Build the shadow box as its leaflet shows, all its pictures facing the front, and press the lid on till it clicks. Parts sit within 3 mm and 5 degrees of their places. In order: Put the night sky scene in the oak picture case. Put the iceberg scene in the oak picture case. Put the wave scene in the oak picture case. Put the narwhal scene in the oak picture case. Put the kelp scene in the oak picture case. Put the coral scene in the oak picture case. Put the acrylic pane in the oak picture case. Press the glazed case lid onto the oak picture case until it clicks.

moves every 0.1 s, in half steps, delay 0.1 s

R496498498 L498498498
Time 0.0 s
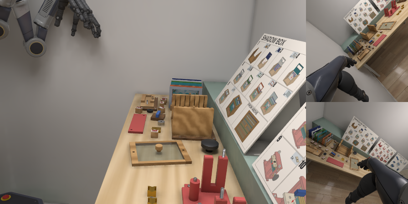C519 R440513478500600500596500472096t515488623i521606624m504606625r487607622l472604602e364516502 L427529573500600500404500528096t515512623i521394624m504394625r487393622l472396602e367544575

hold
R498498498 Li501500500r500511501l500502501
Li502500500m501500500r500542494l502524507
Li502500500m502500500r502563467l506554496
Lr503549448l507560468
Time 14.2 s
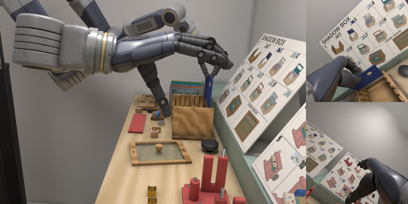C519 R520530356570571508570429508096t515488623i521606624m504606625r487607622l472604602e452536417 L555552479510600499401510508000t515459624i524446625m506446625r490457556l478458551e465531528

hold
hold
L498506500
L498514500
L498526500
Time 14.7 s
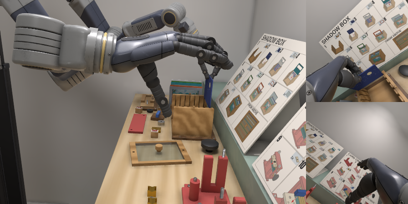C519 R520530356570571508570429508096t515488623i521606624m504606625r487607622l472604602e452536417 L555552479510599499401510508000t515459624i524446625m506446625r490457556l478458551e465531528

L498536500
L498548500
L498556502
L496558501e488508502
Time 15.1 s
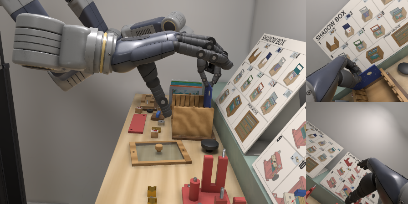C519 R520530356570571508570429508096t515488623i521606624m504606625r487607622l472604602e452536417 L555560479510600499401510508000t515459624i524446625m506446625r490457556l478458551e462533527

L498552502
L498542502
L498530500
L498520502
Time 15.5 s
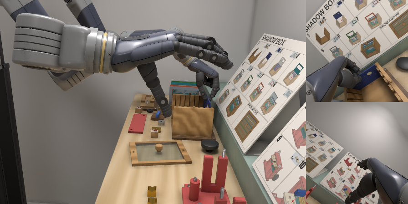C519 R520530356570571508570429508096t515488623i521606624m504606625r487607622l472604602e452536417 L555572479510600499401510508000t515459624i524446625m506446625r490457556l478458551e459535527

L498512502
L498504502
hold
hold
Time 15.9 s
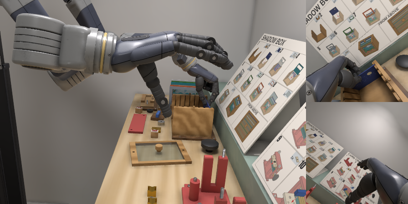C519 R520530356570571508570429508096t515488623i521606624m504606625r487607622l472604602e452536417 L555575479510599499401510508000t515460624i524446625m506446625r490457556l478458551e459535527

Lt501493498i499503499m500503499
Lt500499500i500501500m500501500
Lt500501500i500498500m500498500
Lt500502500i500497500m500497500
L498494500t500503500i500496500m500496500
L498486500t500503500i500497500m500497500
L498472502t500503500i500499500r500501502l500501502
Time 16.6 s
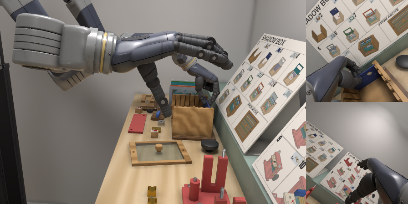C519 R520530356570571508570429508096t515488623i521606624m504606625r487607622l472604602e452536417 L555575479510599499401510508006t515463625i524442626m506442626r490457556l478458551e459535527

L497460504500498500500t500503500i500498500m500498500r500502506l500501503
L499452508500492500500r500501504
L498450514500484500500r500503504l501502504
L496456528500476500500r500502504
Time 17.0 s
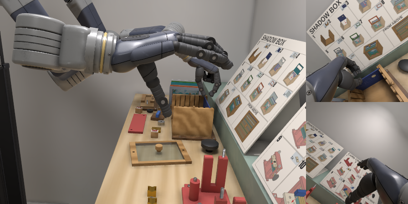C519 R520530356570571508570429508096t515488623i521606624m504606625r487607622l472604602e452536417 L555566480510599499401510503011t515466625i524440626m506440626r490459561l478460554e460534527

L493468541500468500500l501501503
L491484557500464500500
L489496569502464500500r500499502l500500502
L490498577502464500500e492502513
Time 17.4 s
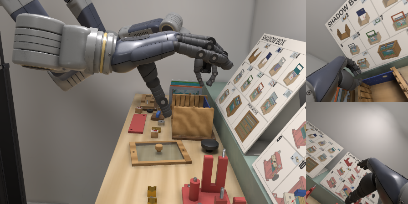C519 R520530356570571508570429508096t515488623i521606624m504606625r487607622l472604602e452536417 L553561490510599501403510479012t515466625i524440626m506440626r490461564l479461558e460535527

L492498578500466500500
L490500575500466500500
L490500575500464502500
L490498575502464500500
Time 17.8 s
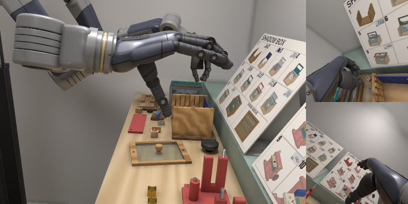C519 R520530356570571508570429508096t515488623i521606624m504606625r487607622l472604602e452536417 L552560507509599504412510454012t515466625i524440626m506440626r490460566l478461559e457536529

L492498576502464500500
L490500573500464500500
L490498575500464500500
L490500575502466500500
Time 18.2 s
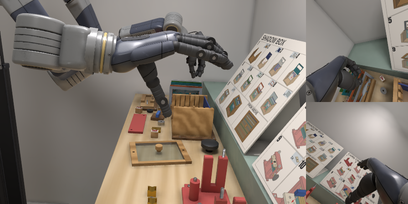C519 R520530356570571508570429508096t515488623i521606624m504606625r487607622l472604602e452536417 L550560524508600506428510431012t515466625i524440626m506440626r490460566l478461559e456536530

L492498576502466500500e510490514
L490498575500464500500e514488516
L490500575500464500500
L490506575502466500500
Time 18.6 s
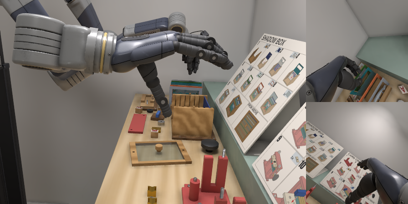C519 R520530356570571508570429508096t515488623i521606624m504606625r487607622l472604602e452536417 L548560541505600508449510415012t515466625i524440626m506440626r490460566l478461559e458534533

L491516571502466500500
L492532562500464500500
L495544548500466500500
L495536532502472498500
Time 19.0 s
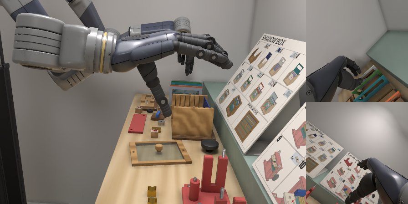C519 R520530356570571508570429508096t515488623i521606624m504606625r487607622l472604602e452536417 L547566556502600509474510404012t515466625i524440626m506440626r490460566l478461559e460532534

L495522517502480498500
L497508508500490500500
hold
hold
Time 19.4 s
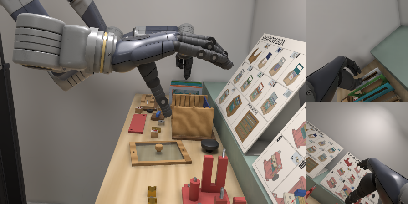C519 R520530356570571508570429508096t515488623i521606624m504606625r487607622l472604602e452536417 L547570559501599510486510402012t515466625i524440626m506440626r490460566l478461559e463531534

hold
hold
hold
L498500500
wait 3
L498504500
L498512500
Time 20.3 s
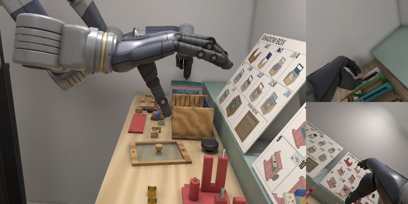C519 R520530356570571508570429508096t515488623i521606624m504606625r487607622l472604602e452536417 L547571559501599510486511402012t515466625i524440626m506440626r490460566l478461559e463531534

L498518500
L498522500
L498518500
L498510500
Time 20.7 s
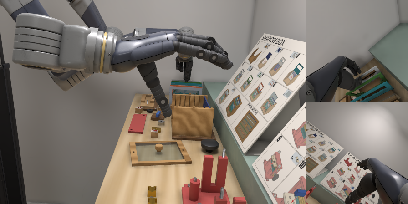C519 R520530356570571508570429508096t515488623i521606624m504606625r487607622l472604602e452536417 L547574559501599510486510402012t515466625i524440626m506440626r490460566l478461559e463531533

hold
hold
Lt500494500i500505500m500505500
Li500506500m500506500
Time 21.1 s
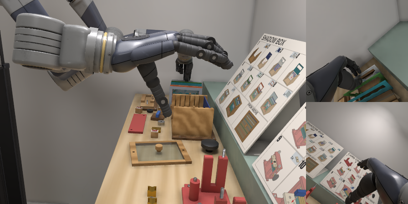C519 R520530356570571508570429508096t515488623i521606624m504606625r487607622l472604602e452536417 L547576559501599510486511402011t515466625i524440626m506440626r490460566l478461559e463531533

Lt500493500i500506500m500506500
Lt500495499i500506499m500506499
Lt500494498i499502499m500503498
Lt501489496i499503498m500504497r500500498l500499498
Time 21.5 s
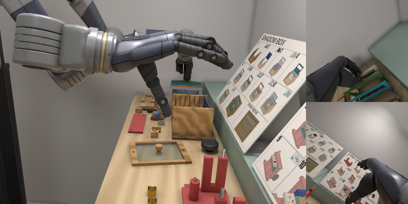C519 R520530356570571508570429508096t515488623i521606624m504606625r487607622l472604602e452536417 L547576559501599510486511402000t515461625i524446626m506446626r490460566l478461559e463531533

Lt502485494i498505497m499505496r500500497l501500497
Lm499506497r500500497l501499497
Li498507498m499507497r500500497l501499498
Lt501488496r500500497l501499498
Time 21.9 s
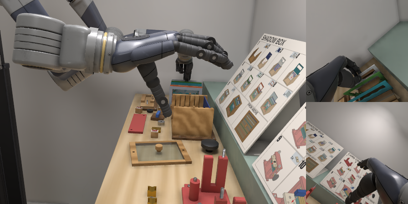C519 R520530356570571508570429508096t515488623i521606624m504606625r487607622l472604602e452536417 L547576559501599510486510402000t515459624i523445625m506445625r490460563l479460556e463531533

Lr500500497l500500498
hold
L498488500t502487495i499506498r500499497l500500498
L498474500
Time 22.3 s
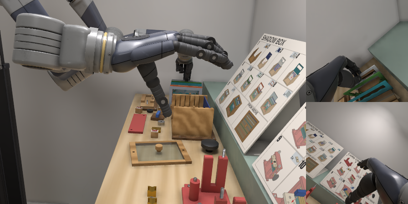C519 R520530356570571508570429508096t515488623i521606624m504606625r487607622l472604602e452536417 L547576559501599510486510402000t515460624i523446625m506446625r490460559l479460554e463531533

L498450502
L496428501r500499498l500499498
L496412499
L498406500e522476516
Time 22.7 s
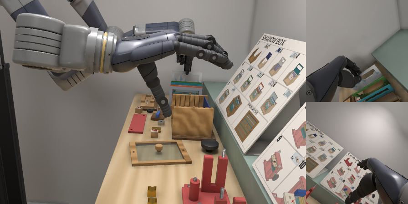C519 R520530356570571508570429508096t515488623i521606624m504606625r487607622l472604602e452536417 L547563559502599510486511402000t515459624i523446626m506446625r490459557l478459552e464530534

L498410500r499498499l500499500
L498422500
L497440493500508500500
L498458486500516500500
